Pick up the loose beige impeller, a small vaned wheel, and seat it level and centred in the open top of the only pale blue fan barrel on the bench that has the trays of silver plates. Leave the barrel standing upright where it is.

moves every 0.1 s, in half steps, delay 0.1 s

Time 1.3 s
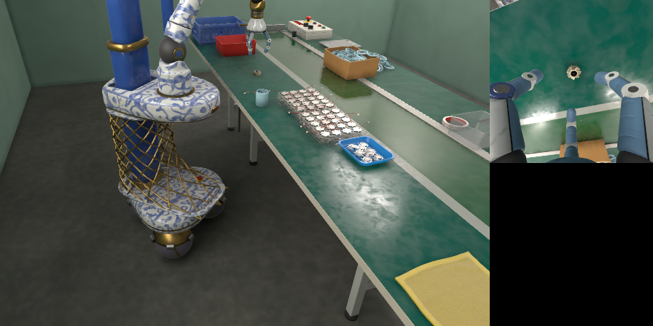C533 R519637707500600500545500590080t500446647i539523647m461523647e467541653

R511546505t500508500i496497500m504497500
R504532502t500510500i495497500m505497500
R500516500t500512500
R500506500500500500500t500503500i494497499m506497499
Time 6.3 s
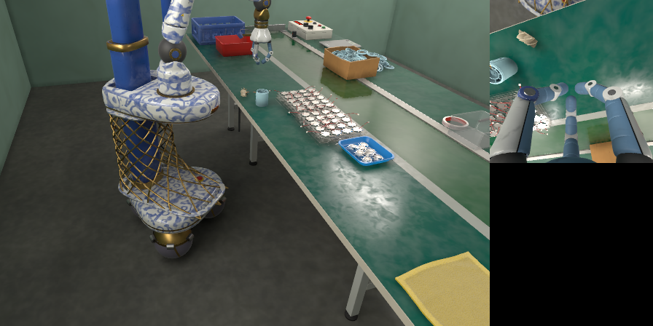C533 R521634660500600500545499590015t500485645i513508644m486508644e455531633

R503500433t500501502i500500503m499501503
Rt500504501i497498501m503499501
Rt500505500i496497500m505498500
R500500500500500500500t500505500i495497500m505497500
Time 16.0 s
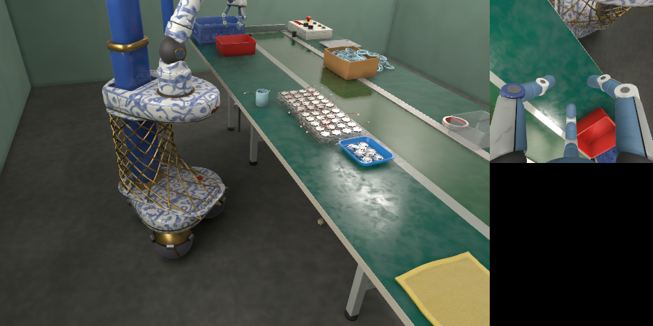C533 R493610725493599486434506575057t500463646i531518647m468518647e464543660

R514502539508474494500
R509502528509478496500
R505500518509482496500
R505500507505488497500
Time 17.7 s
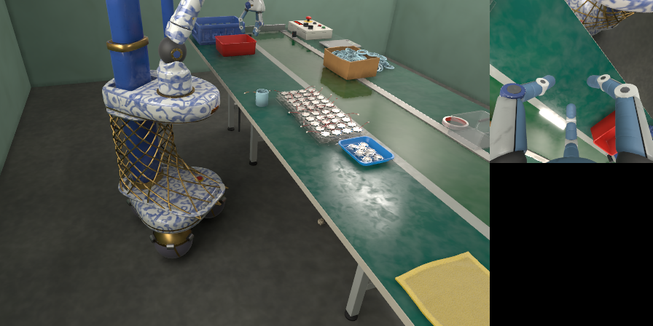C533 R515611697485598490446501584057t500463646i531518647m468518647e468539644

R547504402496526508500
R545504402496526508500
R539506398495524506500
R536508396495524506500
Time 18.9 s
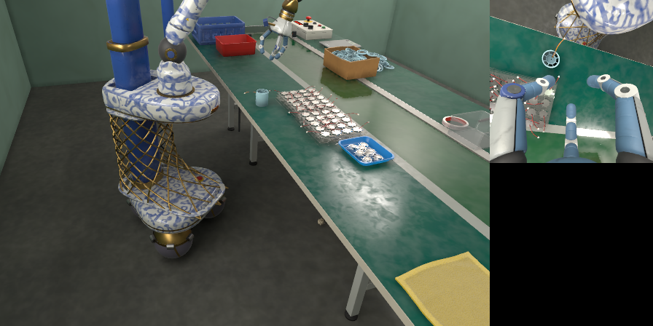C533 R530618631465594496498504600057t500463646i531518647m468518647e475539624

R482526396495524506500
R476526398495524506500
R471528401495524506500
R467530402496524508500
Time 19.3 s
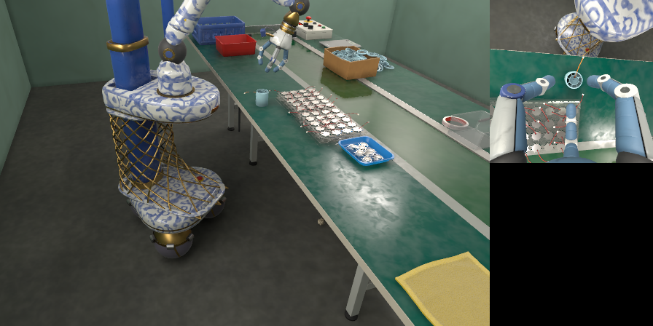C533 R526624609459591499515508599057t500463646i531518647m468518647e475540617

R461530403496524508500e506508474
R457532406496526508500
R454534408495524506500
R454532408495524506500
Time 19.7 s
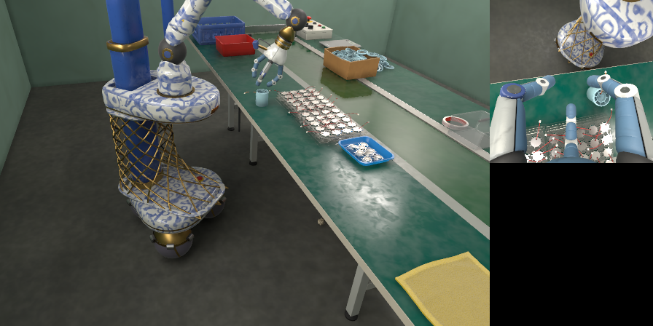C533 R517631589455589505533511594057t500463646i531518647m468518647e476542611

R452532409496524508500
R452534409496524508500
R451534407495524506500
R450532408493524507500
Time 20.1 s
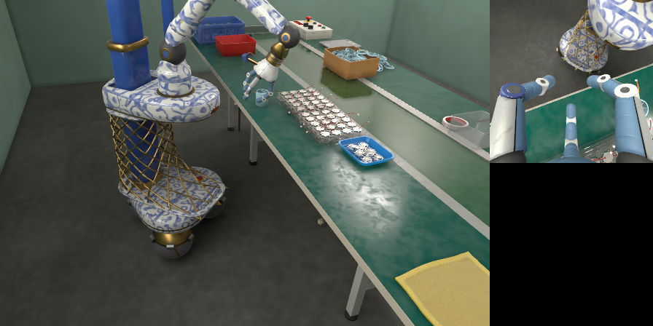C533 R507638569451587512549516586057t500463646i531518647m468518647e479546601

R451534410494524509500
R452534409496524508500
R451532410495524506500
R453532413495522506500
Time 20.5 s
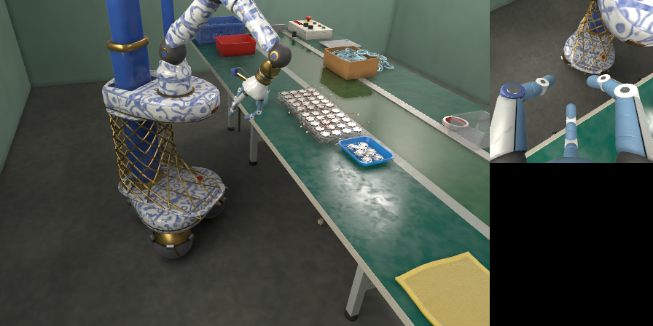C533 R496645550449584518562521575057t500463646i531518647m468518647e481553590

R459528426495522506500e512540453
R468522439496520505500
R477516455496518505500
R483512468496514505500
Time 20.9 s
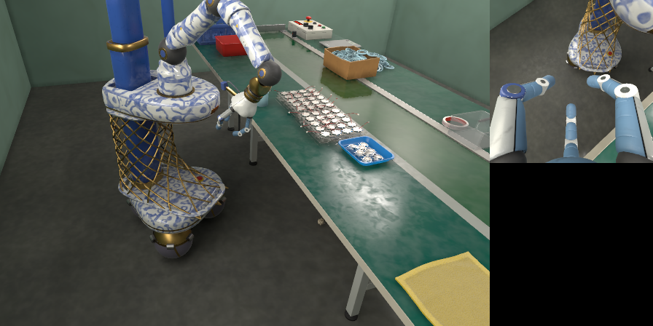C533 R488650535449583524573526564057t500463646i531518647m468518647e483561580

R492506484498508504500
hold
hold
hold
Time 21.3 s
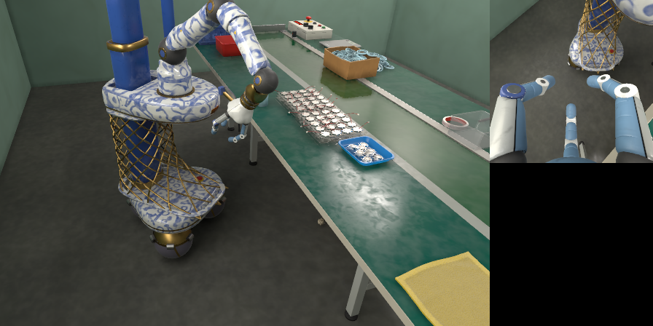C533 R486652532448582526575529559057t500463646i531518647m468518647e483563578

hold
R500512500500494490500
R498524501501486480500
R497536499502482474500
R497544499504480473500
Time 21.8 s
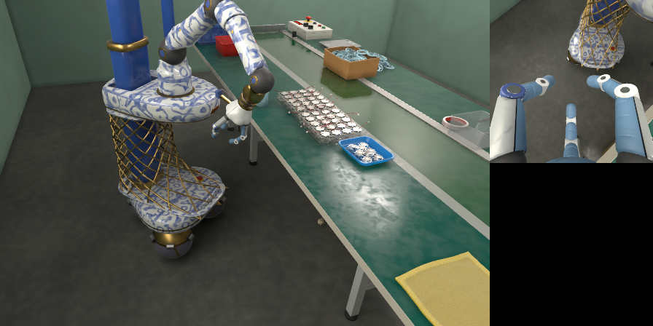C533 R486657532456587523573520566057t500463646i531518647m468518647e480560579

R497552499504478471500
R497556499503478469500
R497558499503478469500
R497558499505478468500
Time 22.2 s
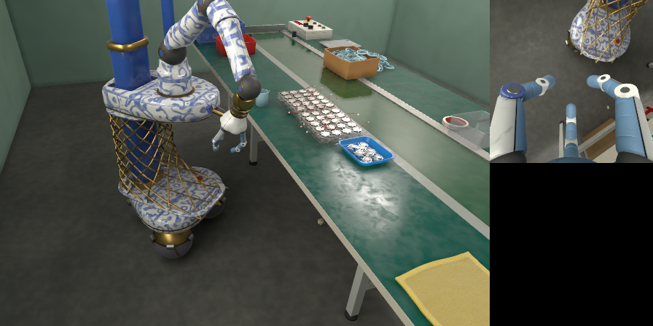C533 R486669532472594520563503577057t500463646i531518647m468518647e475558575

R496558498505478468500
R496558498503478469500
R497558499503478469500
R497558499505478468500
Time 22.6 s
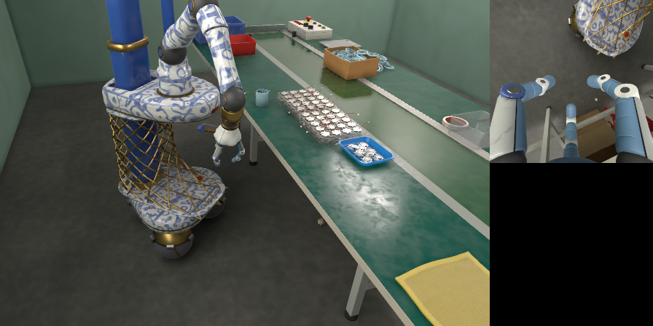C533 R486682532491598520548487587057t500463646i531518647m468518647e467560568

R496558498505478468500
R496558498503478469500
R496560498502478467500e446538450
R496560498504478466500
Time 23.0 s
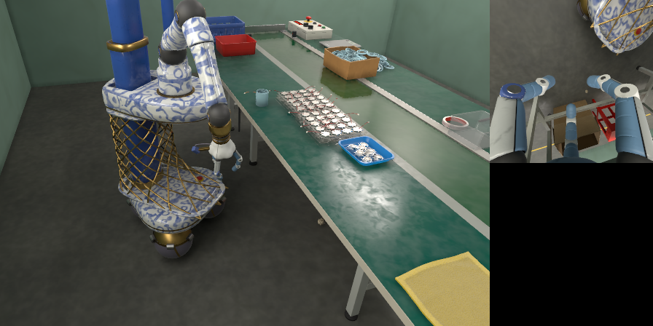C533 R486694531509597523529476593057t500463646i531518647m468518647e457567557

R496560498505478468500e423558444
R496560498505478468500e407570442
R498560497505478468500e401584447
R498560497503478469500e402594455
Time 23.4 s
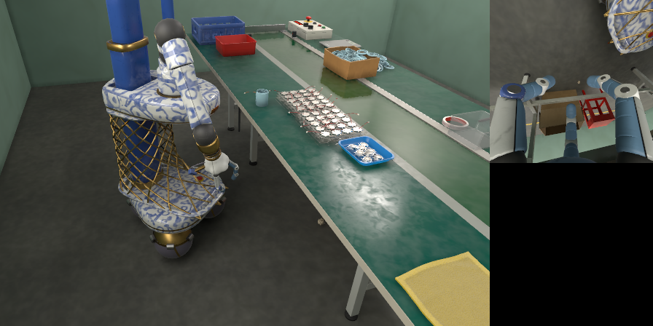C533 R486707531527592529506468595057t500463646i531518647m468518647e439582546

R498560497503478469500e408598468
R496558498503480469500e415604478
R497550499504482471500e424602489
R499540498504482473500
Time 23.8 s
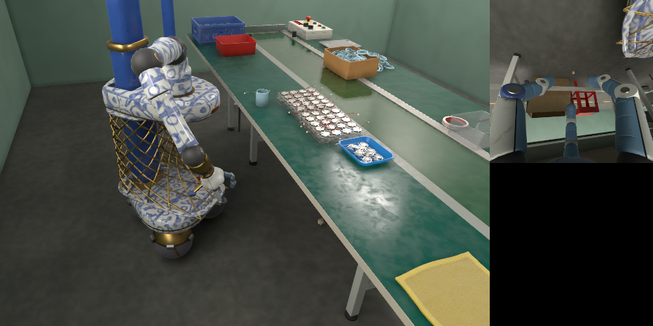C533 R486719531541583537484467593057t500463646i531518647m468518647e422603540

R499530498503484476500
R499522498502488482500e435594515
R497512499500492490500
R497504499499498496500
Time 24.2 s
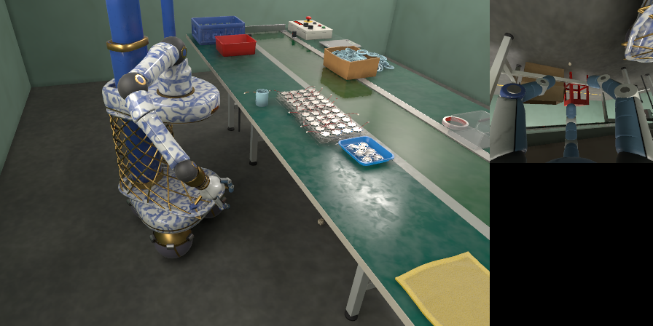C533 R486724530548577543471468590057t500463646i531518647m468518647e410621543

hold
hold
hold
R501502502
R501508502
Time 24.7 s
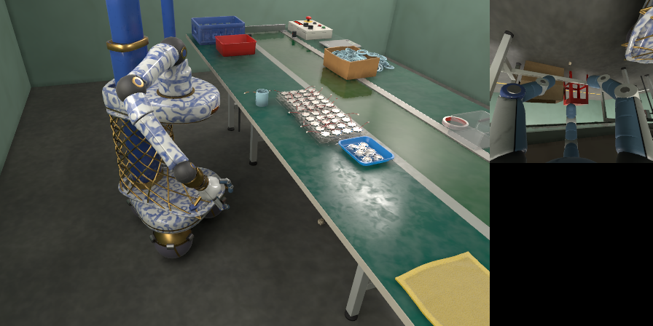C533 R486724530548577542471468590057t500463646i531518647m468518647e410621543

R500516500e500520500
R500524500e500528500
R500530500e500532500
R500536500e502536499
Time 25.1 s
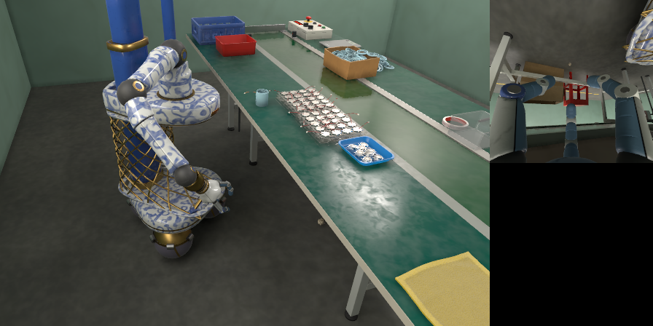C533 R486729530548577542471468590057t500463646i531518647m468518647e410626543

R500542500e502542499
R500546500e502548499
R500550500e503550498
R500550500e503550498
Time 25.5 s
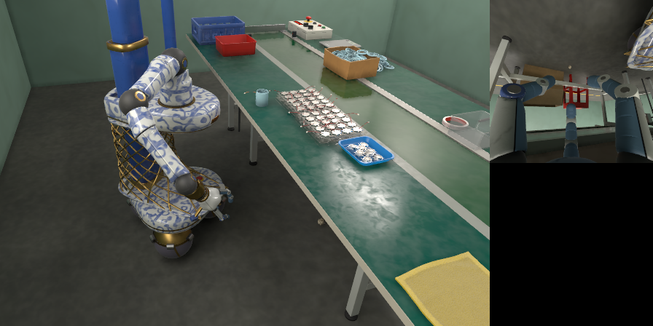C533 R486739530548577542471468590057t500463646i531518647m468518647e410636543

R500546500e500548500
R500542500e500546500
R500538500e500540500
R500536500e502536499
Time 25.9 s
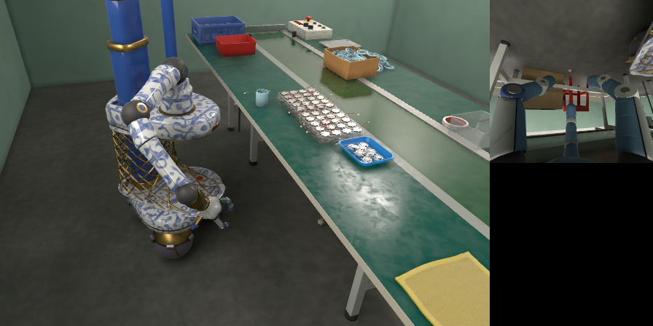C533 R486748530548577542471468590057t500463646i531518647m468518647e410646543

R500536500e502536499
R500536500e500538500
R500534500e500536500
R500532500e500532500
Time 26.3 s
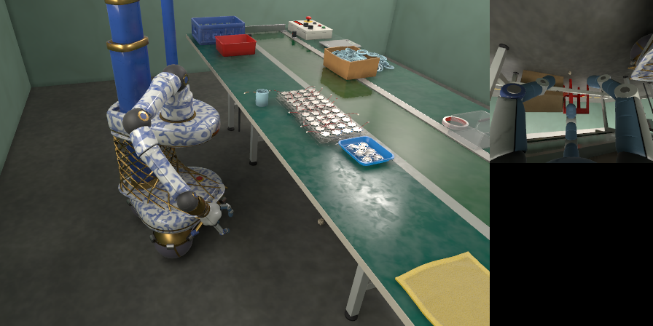C533 R486756530548577542471468590057t500463646i531518647m468518647e410653543

R500530500e502530499
R500530500e500530500
R500530500e501530497
R500538500e500540500
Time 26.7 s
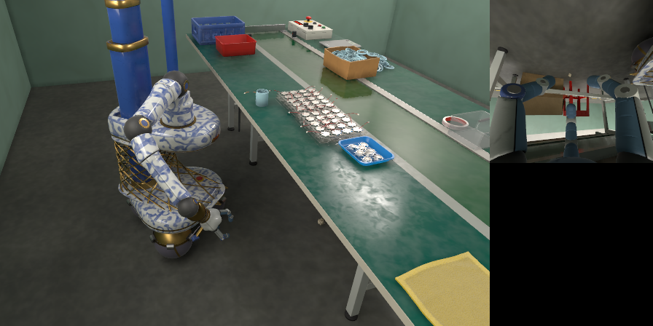C533 R486763530548577542471468590057t500463646i531518647m468518647e411660543

R500538500e500540500
R500538500e500538500
R500538500e500538500
R500536500e500536500
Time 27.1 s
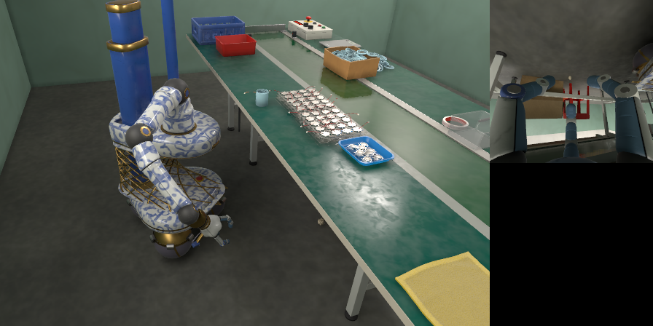C533 R486771530548577542471468590057t500463646i531518647m468518647e411668543

R500532500e501534497
R500538500e501538497
R501544502e500546500
R500544500e500546500
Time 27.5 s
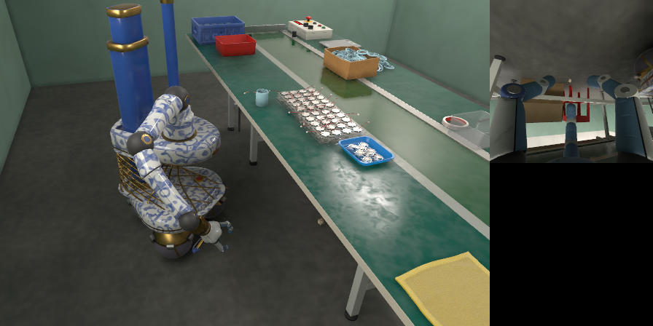C533 R486780530548577542471468590057t500463646i531518647m468518647e411677543

R500544500e500544500
R500544500e500546500
R500538500e500540500
R500534500e500536500
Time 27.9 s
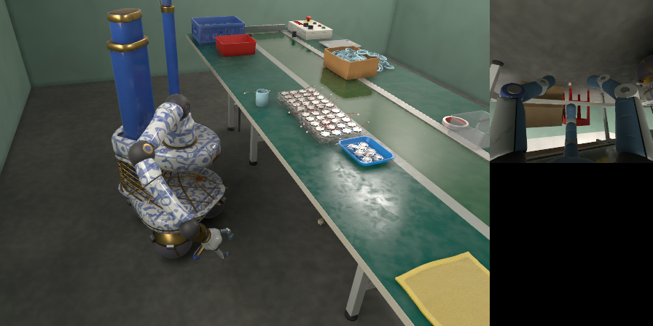C533 R486789530548577542471468590057t500463646i531518647m468518647e410686543

R500532500e500532500
R500534500e500534500
R500534500e500534500
R500534500e500534500
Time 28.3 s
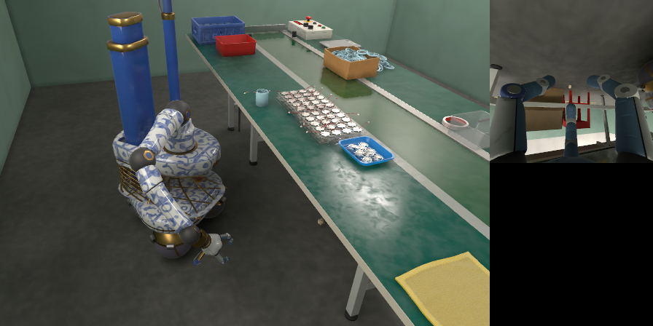C533 R486796530548577542471468590057t500463646i531518647m468518647e410693543

R500532500e500534500
R500530500e500530500
R500528500e501528497
R500536500e500536500
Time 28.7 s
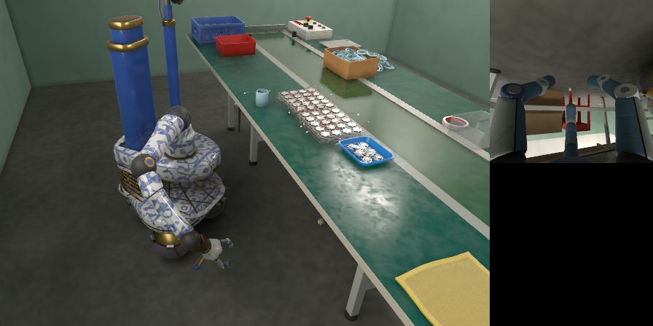C533 R486802530548577542471468590057t500463646i531518647m468518647e410699543

R500536500e500538500
R500534500e500536500
R498534501e501532497
R498538501e501538497
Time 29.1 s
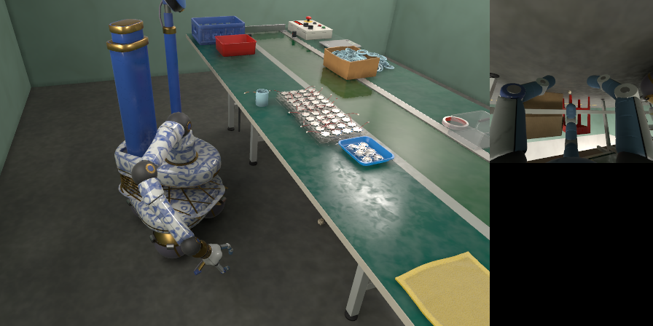C533 R486810530548577542471468590057t500463646i531518647m468518647e410707543

R500538500e497542499
R502532499e497538499
R500526500e497530499
R500520500
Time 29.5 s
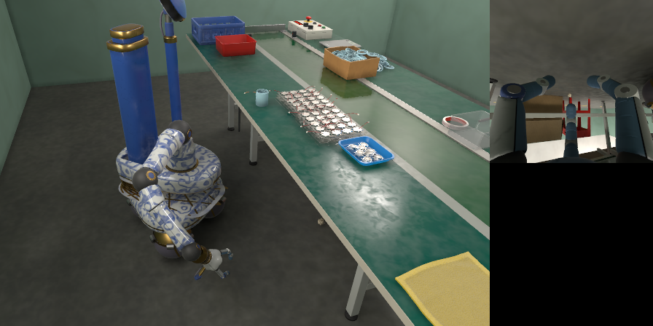C533 R486817530548577542471468590057t500463646i531518647m468518647e410715543

R500514500
Re500510500
hold
hold
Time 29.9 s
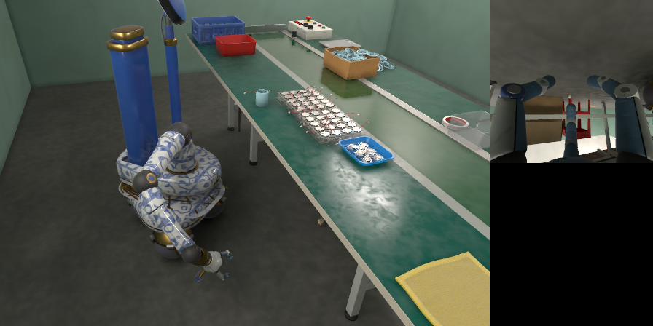C533 R486819530548577542471468590057t500463646i531518647m468518647e410717543

hold
hold
R516502506507508503500t500497500i503502500m497502500
R533504514513518505500e512518499
R550506519519524506500e514526500
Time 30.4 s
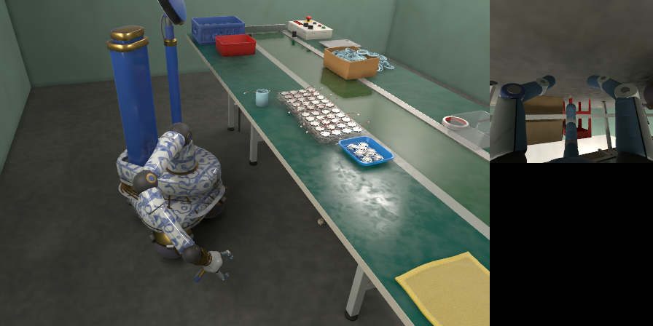C533 R488819531549576543475465590060t500462647i532519647m467519647e411718543

R562506523520528508500e527520496
R571506526522530507500e537514494
R575506531522530507500
R576510533523530509500
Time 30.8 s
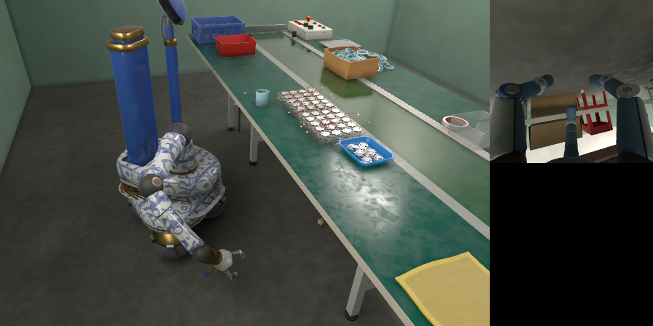C533 R502821536554572544496451587063t500460647i534520647m465520647e418722542

R577508535523530509500
R576506538522530507500
R574506541522530507500
R571508544523532509500
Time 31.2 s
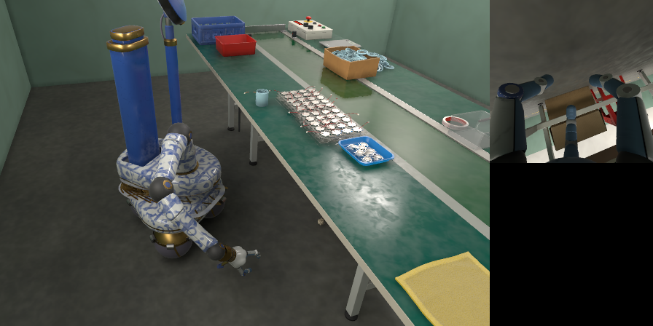C533 R519822544559568543517437576063t500460647i534520647m465520647e428724541

R569508545523532509500
R568508546520530508500
R568508550520530508500
R565508553522530507500
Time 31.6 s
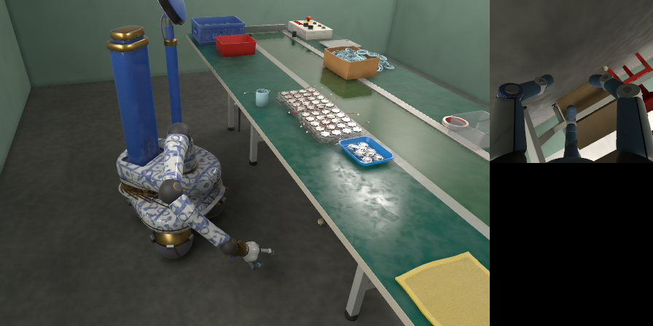C533 R534824554564565540537428559063t500460647i534520647m465520647e438727542

R562508555523530509500
R561508558523530509500
R559508559522532507500
R557508563522532507500
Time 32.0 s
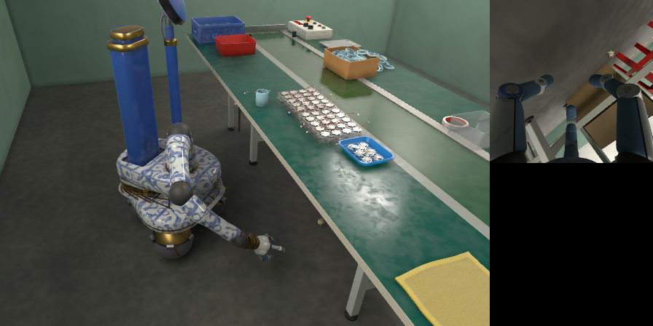C533 R548826565569563536552423536063t500460647i534520647m465520647e446731544

R554508565523530509500
R551508564523530509500
R549508568522530507500
R548506571520530508500
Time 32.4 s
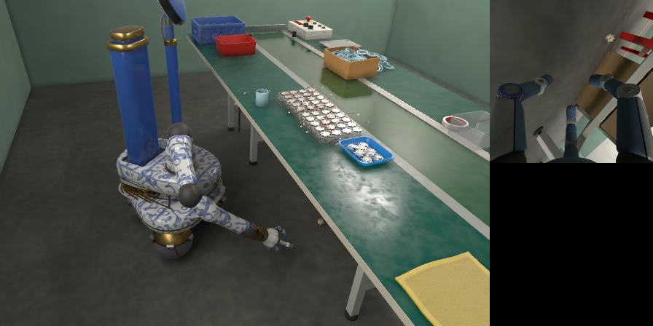C533 R559827579572562531562422509063t500460647i534520647m465520647e454737548

R547506572521530510500
R542508573523530509500
R541508574522532507500
R541508574522532507500
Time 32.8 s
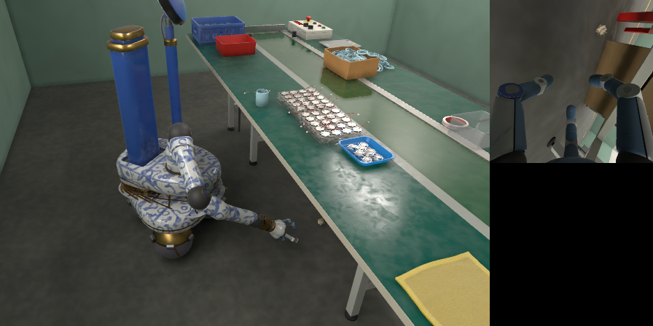C533 R569829594575562524566427482063t500460647i534520647m465520647e462745554

R539508575522530507500e535544544
R539508575522530507500e548528545
R539508575523530509500e560514546
R539506575523530509500e567504549
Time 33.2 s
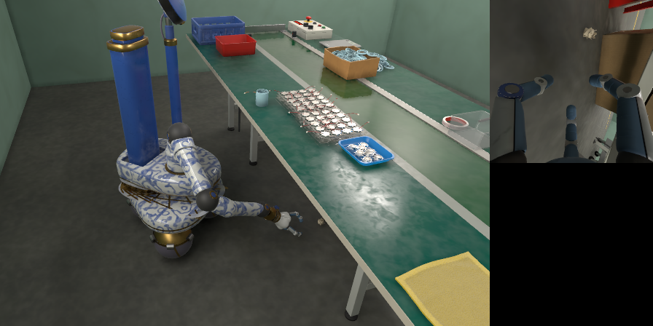C533 R578831610576563517563436456063t500460646i534520647m465520647e472751564

R539506575522530507500e569500555
R538506573522530507500e568500560
R537508572520530508500e563500564
R531506563520528508500e552500559
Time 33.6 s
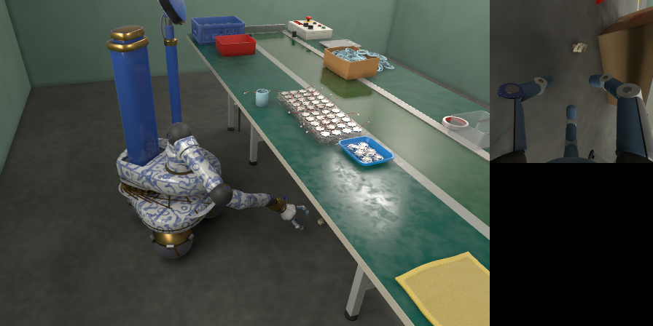C533 R586833626575565511554449433063t500460647i534520647m465520647e486751576

R526504552519526506500e540498552
R519504538516522506500e533494541
R512502525513518505500e526492531
R508500512508512504500e514492517
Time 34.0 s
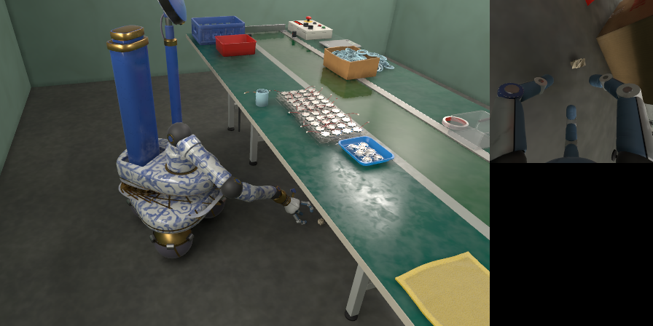C533 R592834636573568507543461419063t500460647i534520647m465520647e494750585

R502498503503504501500e506496505
hold
R500500500
R503500501t500502500i499499500m502499500
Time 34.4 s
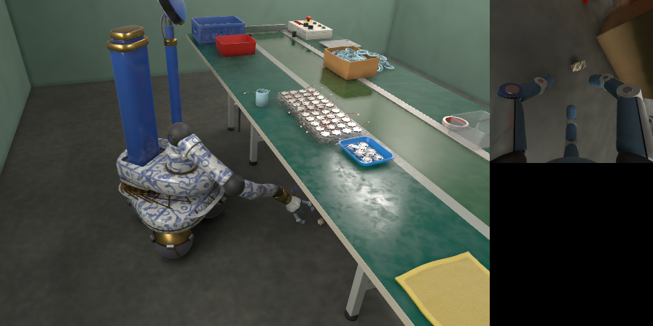C533 R592834637573568506541464416063t500460647i534520647m465520647e495749586

R516504502t500503499i495497499m505498499e513492515
R533506502t500502500i499499500m502499500e526484531
R546510503501500497500t500503499i496498499m504498499e534482547
R551512507t500500501i501501500m499501500e534486557
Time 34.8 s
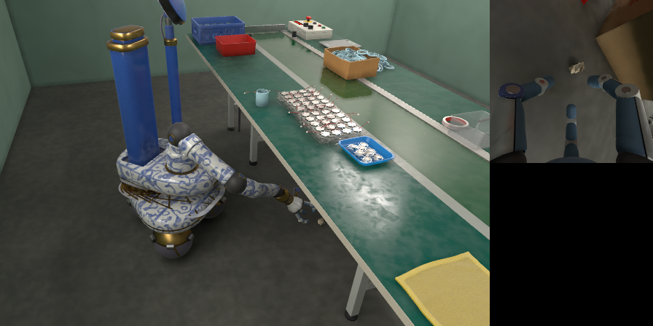C533 R597835637573568506541463416058t500463646i532518646m468518646e499747592

R552510506e532490561
R547510505499500498500m498501501e526492562
R539508505e519496560
R534506504501500497500e514498556
